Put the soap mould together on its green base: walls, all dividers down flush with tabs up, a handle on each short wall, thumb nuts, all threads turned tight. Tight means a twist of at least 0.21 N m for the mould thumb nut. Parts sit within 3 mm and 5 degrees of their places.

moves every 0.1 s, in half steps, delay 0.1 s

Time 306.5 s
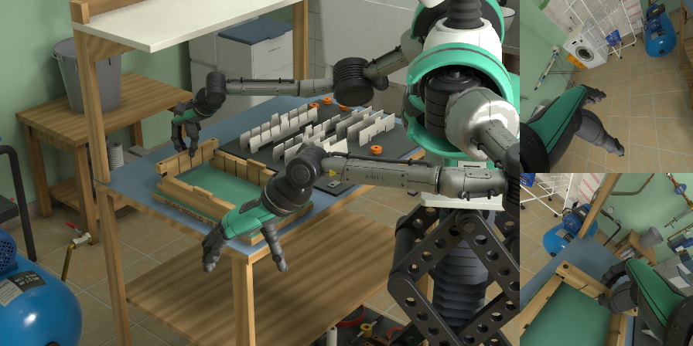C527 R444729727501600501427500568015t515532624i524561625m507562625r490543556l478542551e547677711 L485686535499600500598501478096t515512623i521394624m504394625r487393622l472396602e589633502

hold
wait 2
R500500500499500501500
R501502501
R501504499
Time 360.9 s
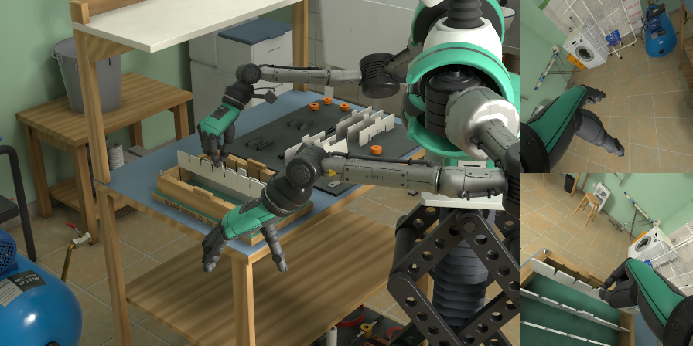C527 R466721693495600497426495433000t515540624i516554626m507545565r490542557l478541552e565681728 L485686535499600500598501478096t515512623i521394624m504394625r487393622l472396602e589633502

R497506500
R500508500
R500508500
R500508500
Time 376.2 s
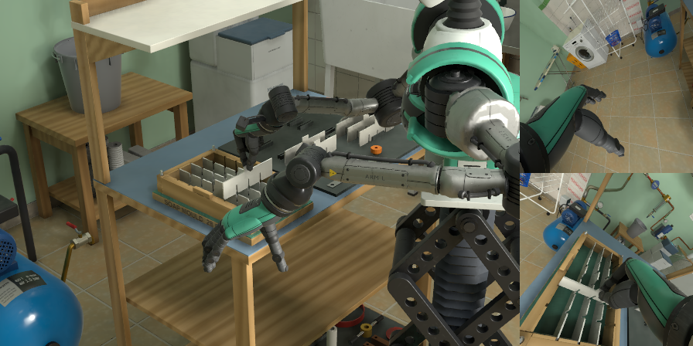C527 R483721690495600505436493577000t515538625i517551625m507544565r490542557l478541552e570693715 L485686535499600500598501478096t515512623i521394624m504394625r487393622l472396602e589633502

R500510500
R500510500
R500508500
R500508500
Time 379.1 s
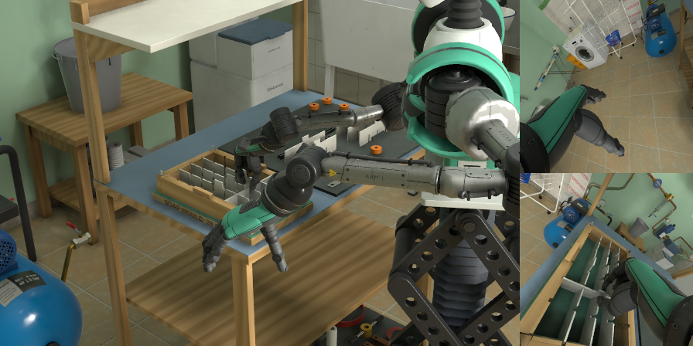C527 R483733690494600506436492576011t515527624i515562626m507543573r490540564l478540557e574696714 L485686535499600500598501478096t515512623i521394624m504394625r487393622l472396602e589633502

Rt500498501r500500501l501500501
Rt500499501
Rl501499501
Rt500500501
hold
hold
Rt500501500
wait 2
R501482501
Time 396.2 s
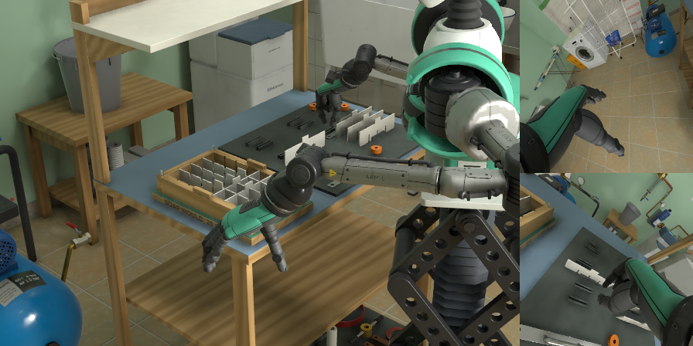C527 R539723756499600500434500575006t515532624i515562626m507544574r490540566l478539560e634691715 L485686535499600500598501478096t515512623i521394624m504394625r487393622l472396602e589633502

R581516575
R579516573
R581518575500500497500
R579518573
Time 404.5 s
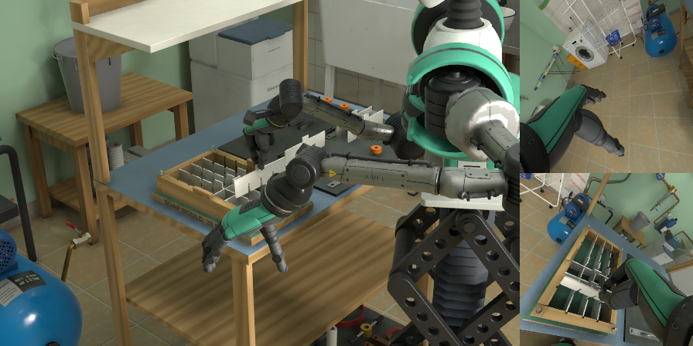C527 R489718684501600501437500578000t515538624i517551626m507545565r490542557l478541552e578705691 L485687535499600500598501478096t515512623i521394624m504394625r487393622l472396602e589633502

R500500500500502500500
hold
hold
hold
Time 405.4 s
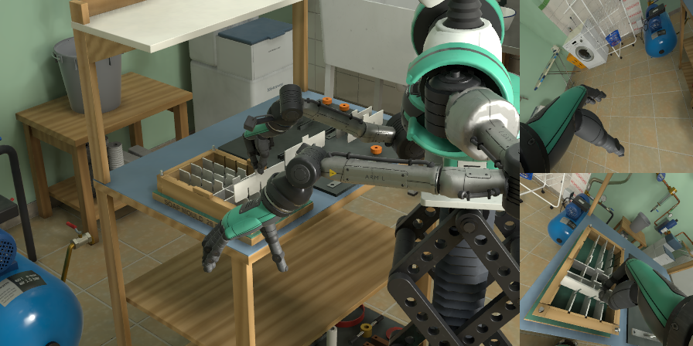C527 R489720683500600502436499577000t515538624i517551626m507545565r490542557l478541552e579705691 L485686535499600500598501478096t515512623i521394624m504394625r487393622l472396602e589633502

R503506500503496503500
R500506500
R500508500
R500508500
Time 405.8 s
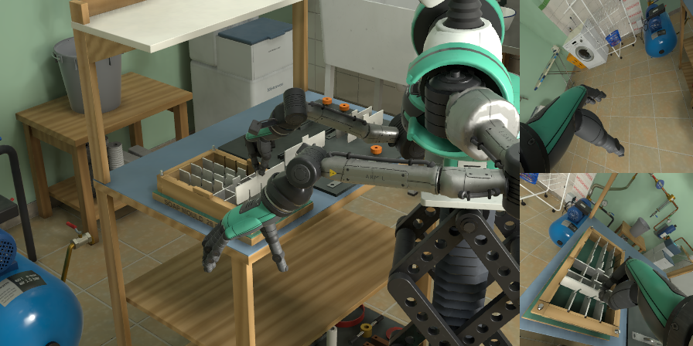C527 R490721683498600504434496575000t515538624i517551626m507545565r490542557l478541552e581705692 L485686535499600500598501478096t515512623i521394624m504394625r487393622l472396602e589633502

R500508500
R500508500
R500510500
R500510500
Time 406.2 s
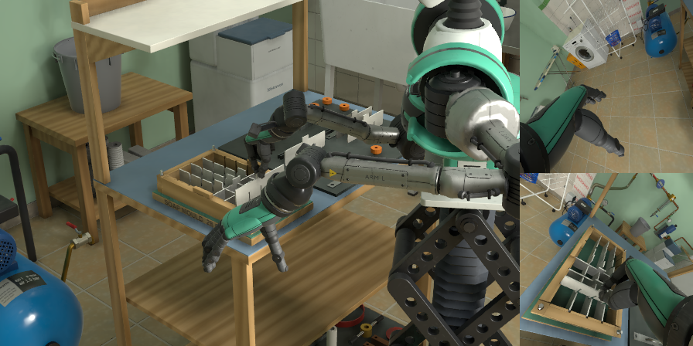C527 R490723683498600504434496575000t515538624i517551626m507545565r490542557l478541552e581705692 L485686535499600500598501478096t515512623i521394624m504394625r487393622l472396602e589633502

R500510500
R500508500
hold
hold
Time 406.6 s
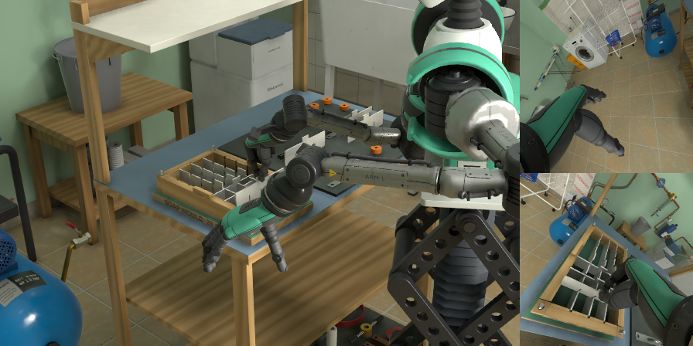C527 R490725683498600504434496575000t515538624i517551626m507545565r490542557l478541552e582706692 L485686535499600500598501478096t515512623i521394624m504394625r487393622l472396602e589633502

hold
R501510501e501498513
R501522501501500501500e504498521
R500528500e504496527
R500530500e504498518
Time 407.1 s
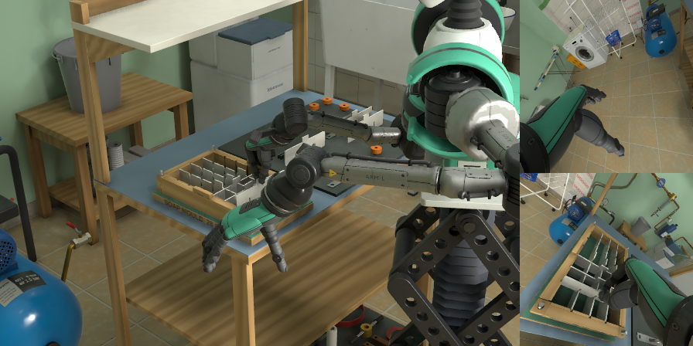C527 R490727683498600505434495575000t515538624i517551626m507545565r490542557l478541552e583705694 L485686535499600500598501478096t515512623i521394624m504394625r487393622l472396602e589633502

R499526501
R501526501
R500516500
Rt501507498i500497499
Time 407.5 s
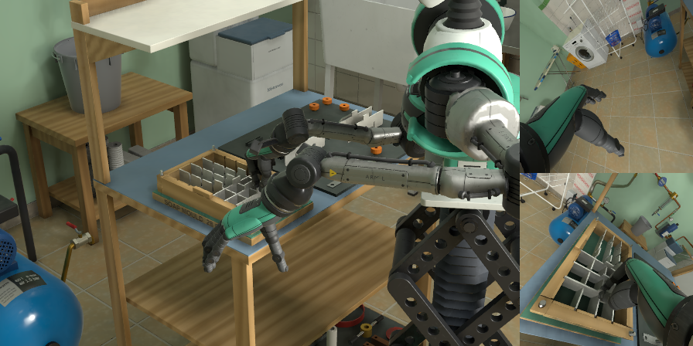C527 R490733683498600505434495575000t515538624i517551625m507545565r490542557l478541552e584705696 L485686535499600500598501478096t515512623i521394624m504394625r487393622l472396602e589633502

Rt501502500i500499500
R499502501t500499500i500501500
Rt500498500
Ri500502500
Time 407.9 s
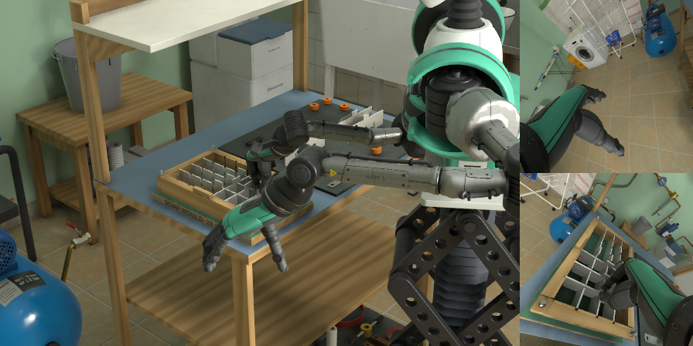C527 R490733683497600505434495575000t515537625i516552626m507545565r490542557l478541552e584705696 L485686535499600500598501478096t515512623i521394624m504394625r487393622l472396602e589633502

Rt501497500
Rt501494500i499507500m500500501r500499501l500499501
Rt501491500i499508500m500499505r500499502l500499504
Rt500491500m500500504r500499506
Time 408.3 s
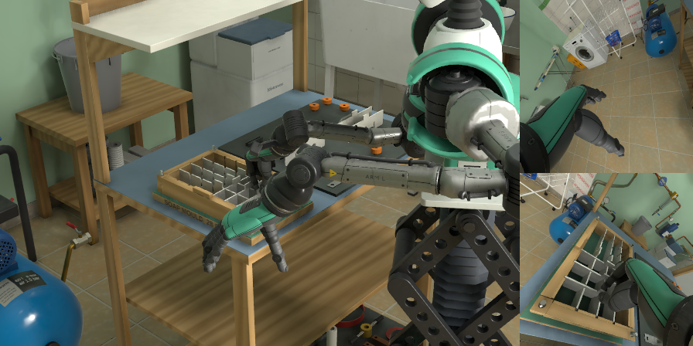C527 R490733683497600505434495575000t515535624i516555626m507545565r490542557l478541552e584705696 L485686535499600500598501478096t515512623i521394624m504394625r487393622l472396602e589633502

Rt500492500m500499506l500500503
Rm500499504r500499504
Rt500496501m500499504r500500502l500500502
Rr500500502
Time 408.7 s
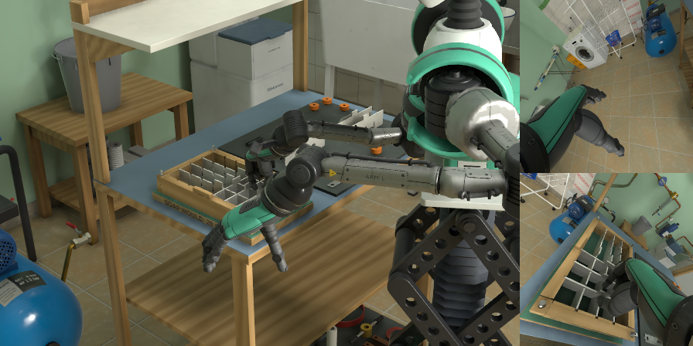C527 R490733683498600505434495575010t515528623i516561626m507544572r490541563l478540556e584705696 L485686535499600500598501478096t515512623i521394624m504394625r487393622l472396602e589633502

Rr500500502l501499503
Rt500498501
R501500501t500499501l501499501
R503482503
R504464510
R510454527t500503500
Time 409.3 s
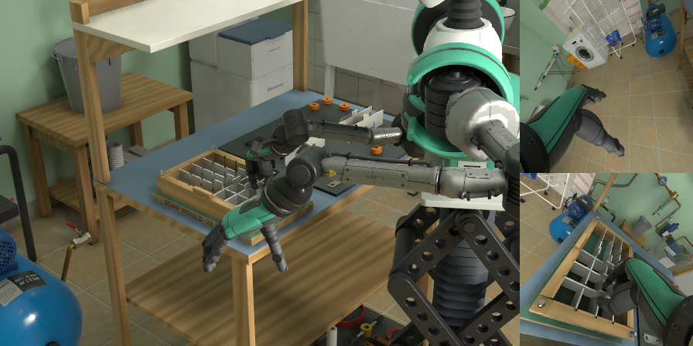C527 R490732683498600505434495575011t515526625i516561626m507543574r490540566l479539560e584705697 L485686535499600500598501478096t515512623i521394624m504394625r487393622l472396602e589633502

R520462548t500505500
R530472569499498499500t500505500
R536480586
R538484597e550486558
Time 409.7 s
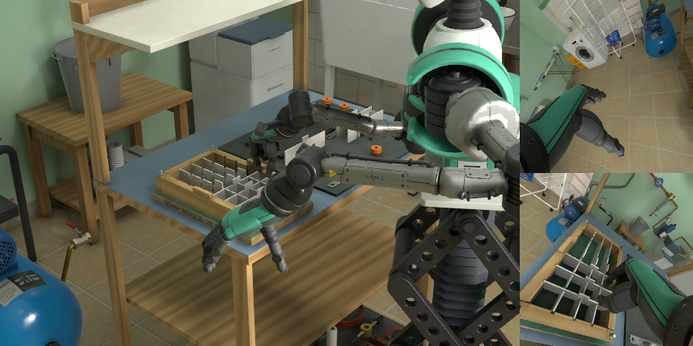C527 R494724692498600504434495575007t515530625i516561626m507543574r490540566l479539560e587705702 L485687535499600500598501478096t515512623i521394624m504394625r487393622l472396602e589633502

R541486603499500499500e554482559
R543488605e557480554
R543494605499498499500e560480548
R543498605e559476542
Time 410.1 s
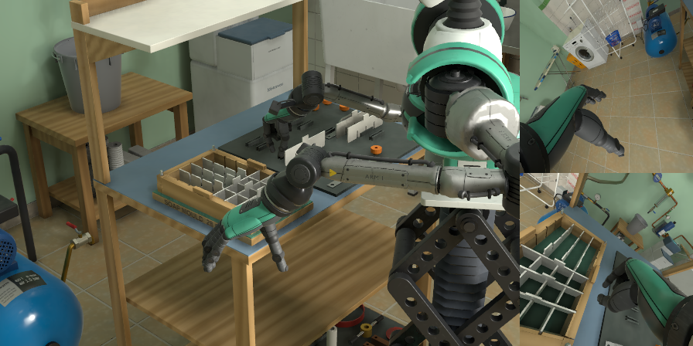C527 R501722710499600503433497574006t515532625i516561626m507543574r490540566l479539560e598701713 L485686535499600500598501478096t515512623i521394624m504394625r487393622l472396602e589633502

R541502606e558474538
R541506606499500499500
R543512605
R541516603
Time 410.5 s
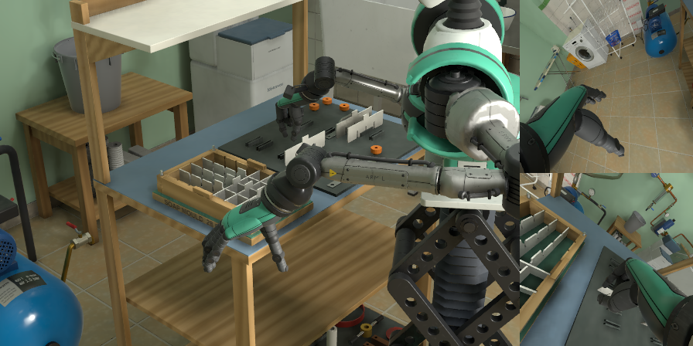C527 R511722735500600502432498574006t515532625i516561626m507543574r490540566l479539560e610696721 L485686535499600500598501478096t515512623i521394624m504394625r487393622l472396602e589633502

R541518600500500497500
R534516588
R527514572500498500500
R520520548
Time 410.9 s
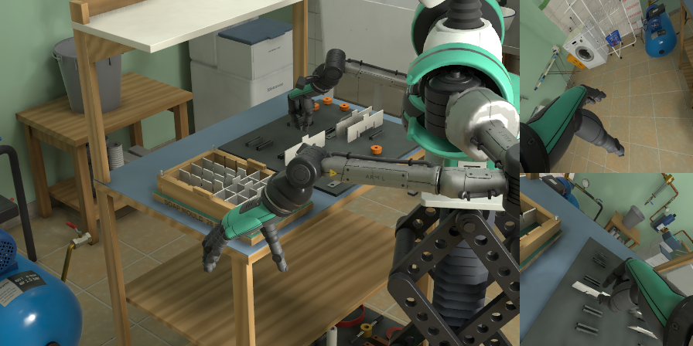C527 R519726755501600501432500573006t515532625i516561626m507543574r490540566l479539560e618692725 L485686535499600500598501478096t515512623i521394624m504394625r487393622l472396602e589633502

R511522528500500500500
R504518510
R500506503
hold
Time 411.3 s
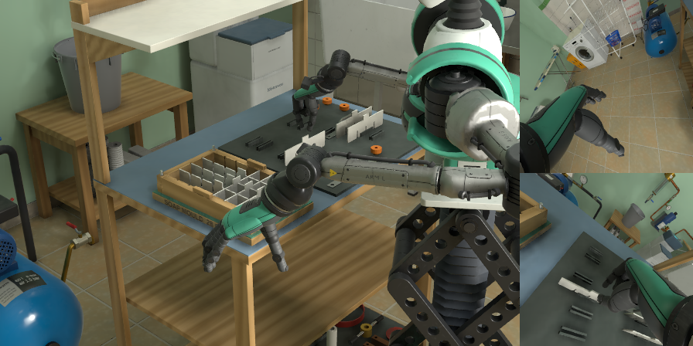C527 R522729762501600500432500573006t515532625i516561626m507543574r490540566l479539560e621691725 L485686535499600500598501478096t515512623i521394624m504394625r487393622l472396602e589633502

hold
hold
R500516497e501498501
R499530496
R497536497
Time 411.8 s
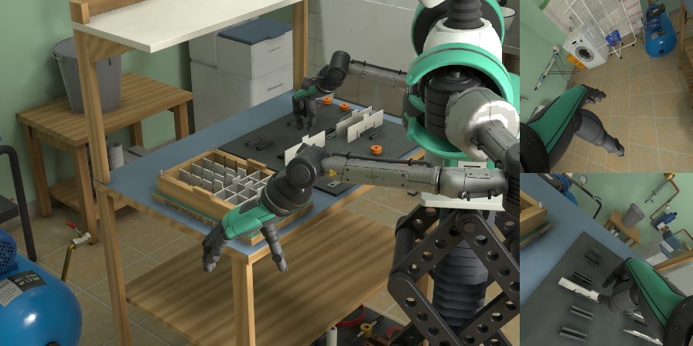C527 R522731762501600501432500573006t515532625i516561626m507543574r490540566l479539560e621691725 L485686535499600500598501478096t515512623i521394624m504394625r487393622l472396602e589633502

R499532499
R500518500
hold
R500500500
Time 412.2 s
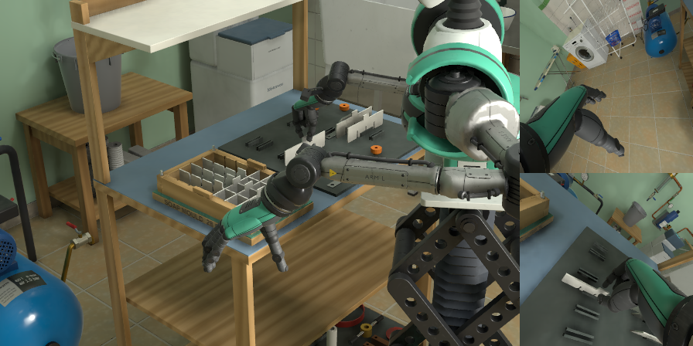C527 R522737762501600501432500573006t515532625i516561626m507543574r490540566l479539560e621692723 L485686535499600500598501478096t515512623i521394624m504394625r487393622l472396602e589633502

hold
Rt500504500i500496500
Rt500507500i501494500
Ri501494500
Rt500507500i501494500
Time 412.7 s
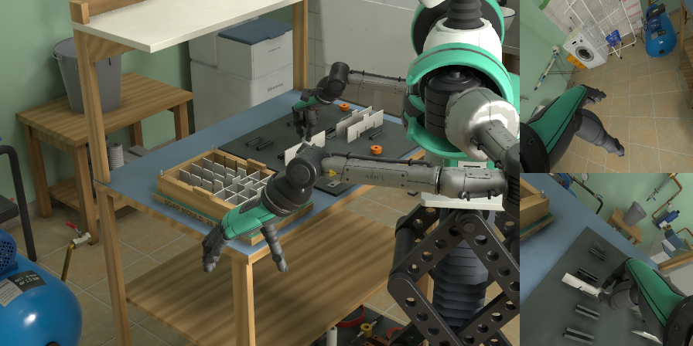C527 R522737762501600501432500573000t515537625i516557626m507543574r490540566l479539560e621692723 L485686535499600500598501478096t515512623i521394624m504394625r487393622l472396602e589633502

R500498500t500505499i501495499
R500488500t500507498i501493498r500500499l500500499
R500476500t501509497i501491497m500500497r500500497l500500497
R500462500i501492497
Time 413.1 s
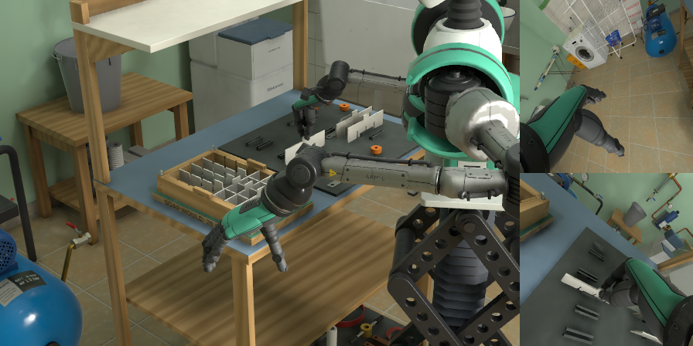C527 R522736762501600501432500573000t515540625i517554626m507543574r490540565l479539559e621692723 L485686535499600500598501478096t515512623i521394624m504394625r487393622l472396602e589633502

R500454500i501491497m500500497r500500497l501500497
R500458500m500500497r500500497
R500468500m500500497l500501498
R500482500t501509497m500500497r500500497l500500498
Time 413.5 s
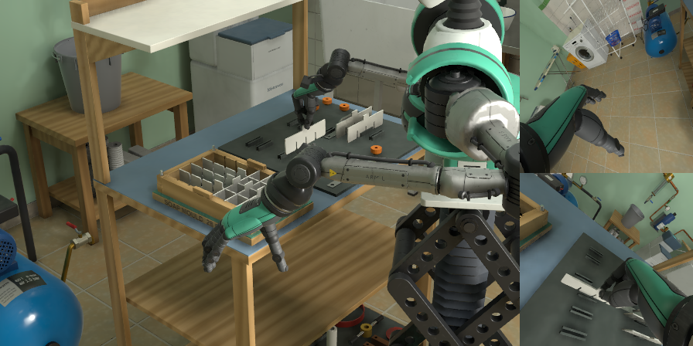C527 R522727762501600501432500573000t515540625i516554626m507543569r491540561l479539555e621691725 L485686535499600500598501478096t515512623i521394624m504394625r487393622l472396602e589633502

hold
Rm500500497r499501498l500501498
hold
R500496500501500499500
R500478500m500501499r500501499l500501499
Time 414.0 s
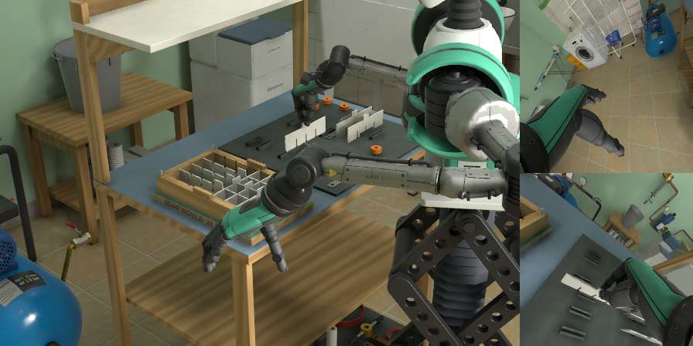C527 R522726762501600501432500573000t515541625i516554626m507543565r490541558l479541553e620690726 L485686535499600500598501478096t515512623i521394624m504394625r487393622l472396602e589633502

R499458499
R490446490
R476448479
R459466465
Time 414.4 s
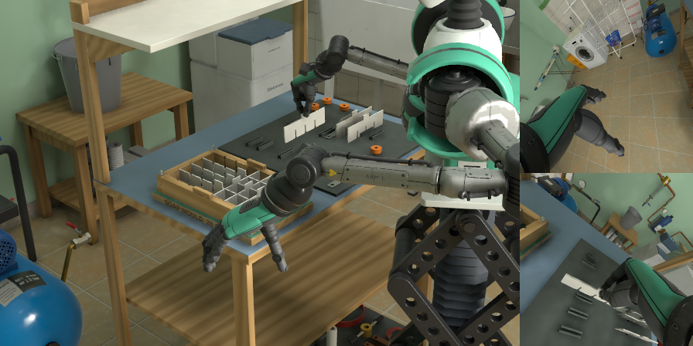C527 R520717761501600501432500573000t515541625i516554626m507544564r490542557l478541552e619689728 L485686535499600500598501478096t515512623i521394624m504394625r487393622l472396602e589633502

R443486452
R429498441
R418498432500500503500
R412498427
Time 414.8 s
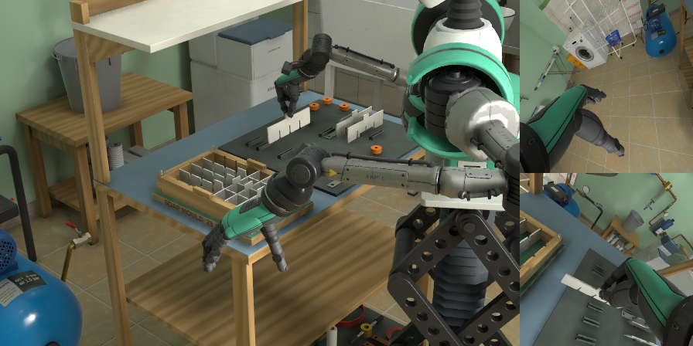C527 R508714750501600501432500573000t515541625i516554626m507544564r490542557l478541552e608690730 L485686535499600499598501478096t515512623i521394624m504394625r487393622l472396602e589633502

R414500425
R414500425501500501500
R412500427
R412500427
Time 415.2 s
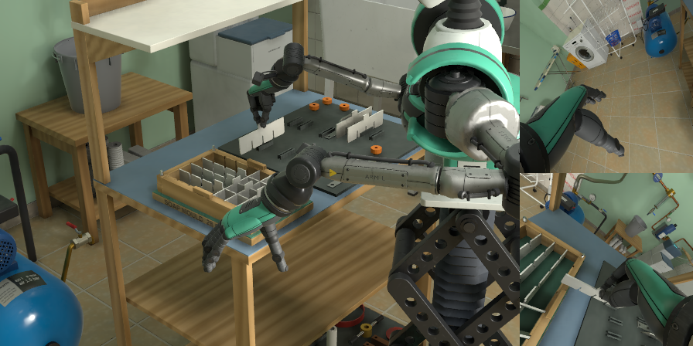C527 R489715735500600502432498573000t515541625i516554626m507544564r490542557l478541552e589693726 L485686535499600499598501478096t515512623i521394624m504394625r487393622l472396602e589633502

R412500427500498503500
R415500427
R418500429501500504500
R431504439
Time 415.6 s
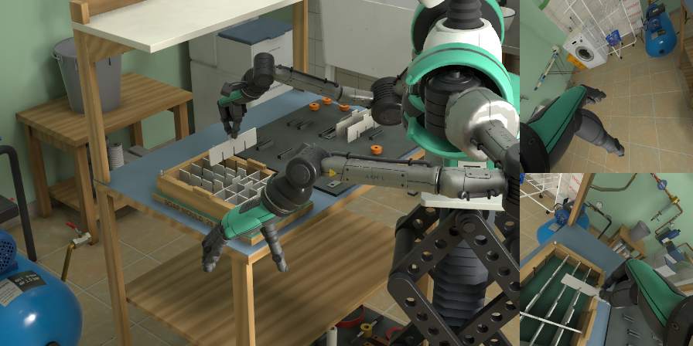C527 R471715720500600503431498573000t515541625i516554626m507544564r490542557l478541552e571693717 L485686535499600499598501478096t515512623i521394624m504394625r487393622l472396602e589633502

R445508453
R466522472
R482530484
R494524494
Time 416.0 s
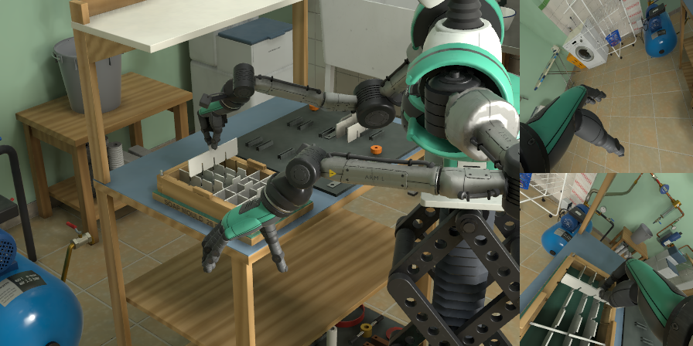C527 R461718711499600504432497573000t515541625i516554626m507544564r490542557l478541552e560691709 L485687535499600500598501478096t515512623i521394624m504394625r487393622l472396602e589633502

hold
hold
hold
hold
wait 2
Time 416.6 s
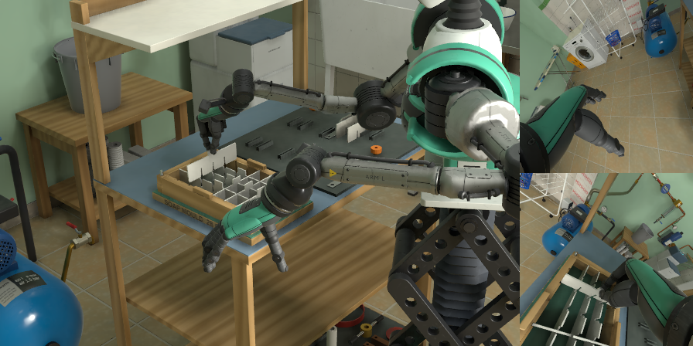C527 R460720711498600503432496573000t515541625i516554626m507544564r490542557l478541552e560691708 L485686535499600500598501478096t515512623i521394624m504394625r487393622l472396602e589633502

R501502501501500501500
R503506500501500504500
R503508500
R501508499501500501500
R500508500
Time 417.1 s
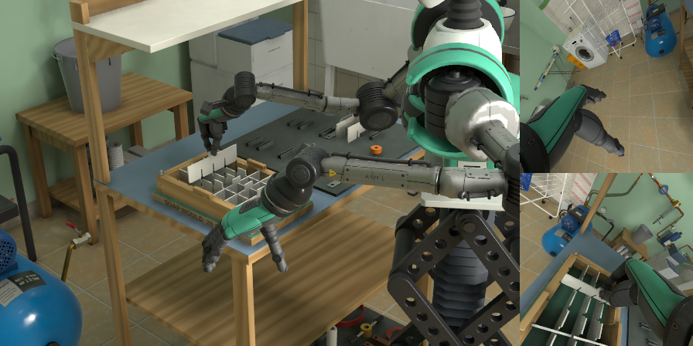C527 R461721711496600504432495573000t515541625i516554626m507544564r490542557l478541552e562692708 L485686535499600500598501478096t515512623i521394624m504394625r487393622l472396602e589633502

R500510500
R500510500
R500508500
R500508500
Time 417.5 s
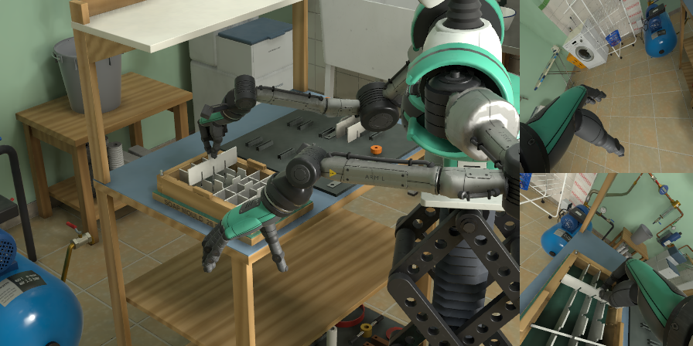C527 R461723711496600505432494573000t515541625i516554626m507544564r490542557l478541552e562693708 L485686535499600500598501478096t515512623i521394624m504394625r487393622l472396602e589633502

R500508500
R500506500
hold
hold
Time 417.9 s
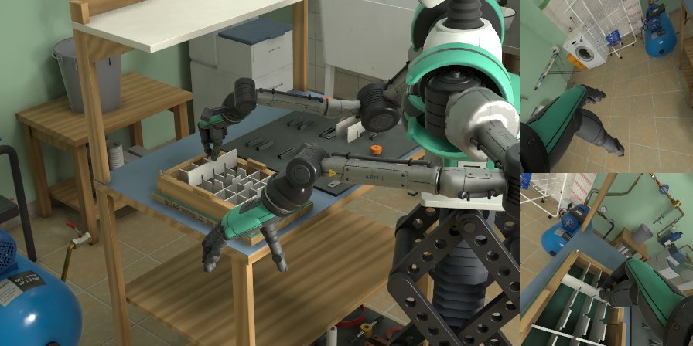C527 R461725711496600505432494573000t515541625i516554626m507544564r490542557l478541552e562693707 L485686535499600500598501478096t515512623i521394624m504394625r487393622l472396602e589633502

hold
R501510499499500501500
R501520499
R501528499
R499528499e504500501
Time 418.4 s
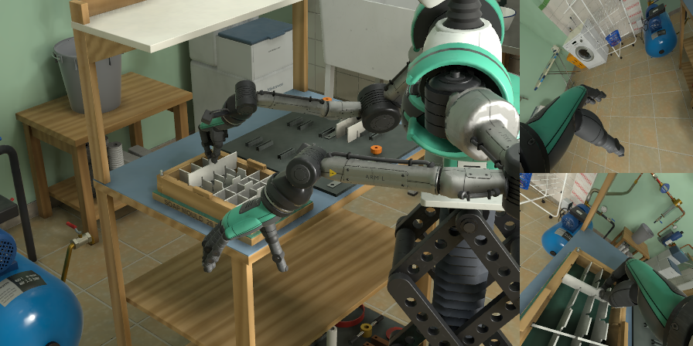C527 R461727711496600504432494573000t515541625i516554626m507544564r490542557l478541552e563694707 L485686535499600500598501478096t515512623i521394624m504394625r487393622l472396602e589633502

R500528500
R499524501
hold
R500504500t500506498i501493498r500501500
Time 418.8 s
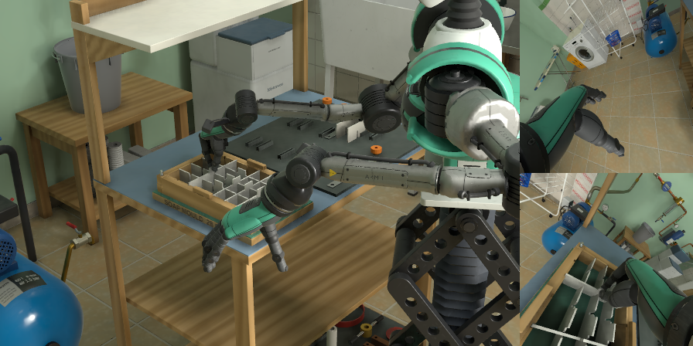C527 R461733710496600504432494573000t515541625i516554626m507544564r490542557l478541552e564694707 L485686535499600500598501478096t515512623i521394624m504394625r487393622l472396602e589633502

Rt500502499i500498499r500501500
Rt500499500i500501500r500499500
Rt500499500r500499500
Rt500498500i500502500
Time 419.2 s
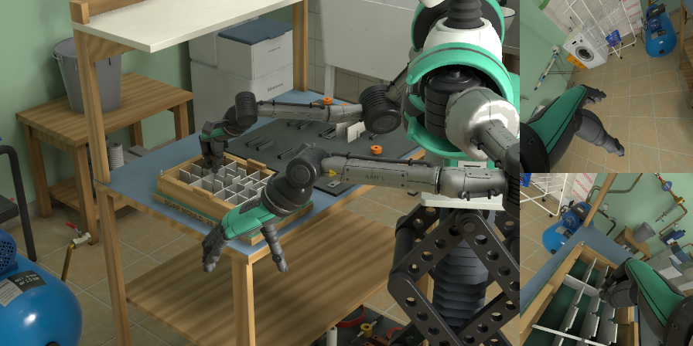C527 R461733710496600504432494573000t515539625i516555626m507544564r490542558l478541552e564694707 L485686535499600500598501478096t515512623i521394624m504394625r487393622l472396602e589633502

Rt500498500i499502500
Rt500495500i499505500m500500502r500500501l500499501
Rt500494500i499506500m500501504r500499504l501498503
Rm500501504l501498503
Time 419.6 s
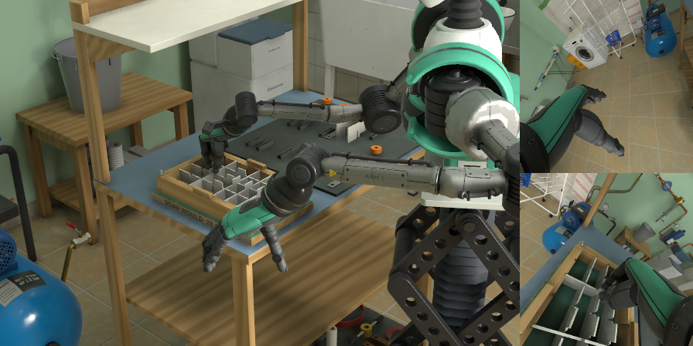C527 R461733710496600504432494573000t515536625i516557626m507544565r490541558l478541552e564694707 L485686535499600500598501478096t515512623i521394624m504394625r487393622l472396602e589633502

Ri500502500m499499506l500499505
Rr500500502
Rm500499504r500500502
Rm500500502r500500502l501500502
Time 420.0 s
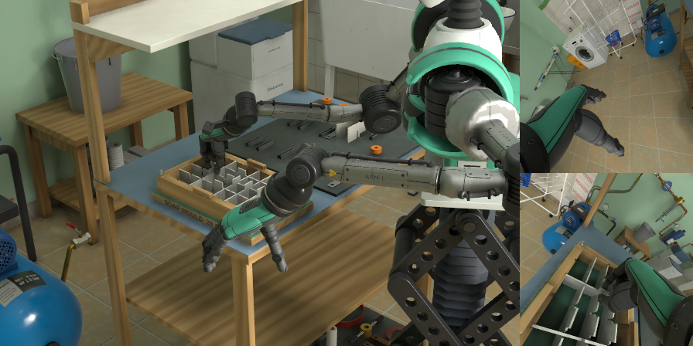C527 R461733710496600504432494573006t515532625i516562626m506544572r490540562l478539557e564694707 L485686535499600500598501478096t515512623i521394624m504394625r487393622l472396602e589633502

Rr500500502
Rm500500501r500500502
Rr500500502
hold
R500496500
R504480501
R508462506
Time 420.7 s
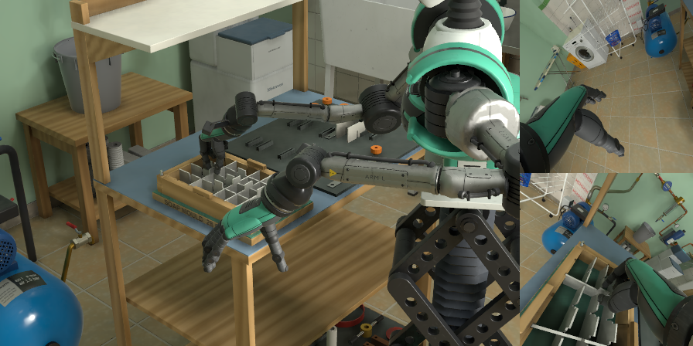C527 R461733710496600504432494573006t515532625i516562626m506544574r490540566l479539559e564694707 L485686535499600500598501478096t515512623i521394624m504394625r487393622l472396602e589633502

R521458518
R537464531
R557478545
R569486558499500499500
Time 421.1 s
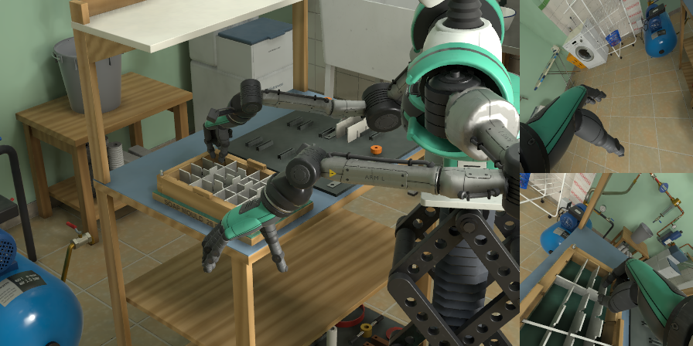C527 R464726713495600504432494573006t515532625i516562626m506544574r490540566l479539559e567694710 L485687535499600500598501478096t515512623i521394624m504394625r487393622l472396602e589633502

R579492565
R584490569e581496555
R586490569500500497500
R585490571
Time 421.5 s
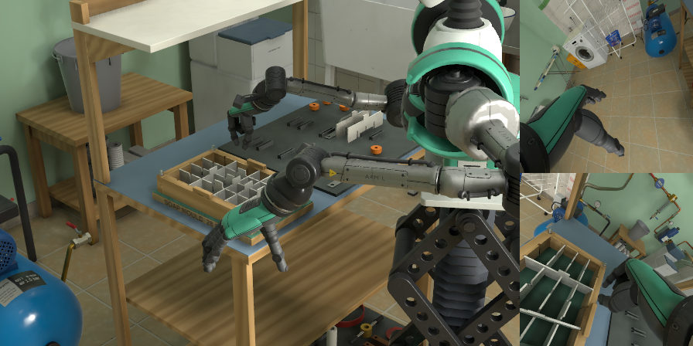C527 R481723726496600503432495573006t515532625i516562626m506544574r490540566l479539559e582695720 L485686535499600500598501478096t515512623i521394624m504394625r487393622l472396602e589633502

R585494571
R585494571497500497500
R586496569
R586498569
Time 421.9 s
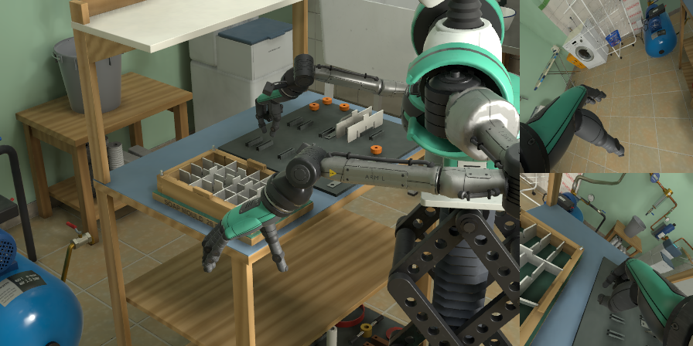C527 R498721741497600503432496573006t515532625i516562626m506544574r490540566l479539559e600691729 L485686535499600500598501478096t515512623i521394624m504394625r487393622l472396602e589633502

R585500571
R585502571500500497500
R585504571
R585506571
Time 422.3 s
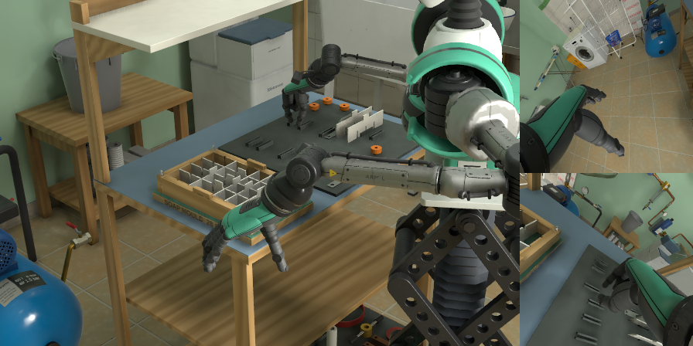C527 R516721756498600502432497573006t515532625i516562626m506544574r490540566l479539559e619686732 L485686535499600500598501478096t515512623i521394624m504394625r487393622l472396602e589633502

R585510571
R585512571500500497500
R585514571e555478481
R585514571499500499500
